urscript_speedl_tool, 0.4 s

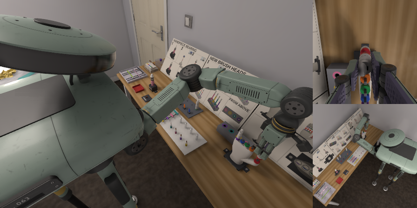R 368 546 311, 0 100 0, -87 0 -49, 19. Base. Camera 723, -5 67 74, 100 7 0

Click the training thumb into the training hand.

speedl(in_tool([0.001, 0.000, 0.018, 0.00, 0.00, 0.00]), a=5)
rq_move(235)
set_base([0.000, 0.000, 0.000])
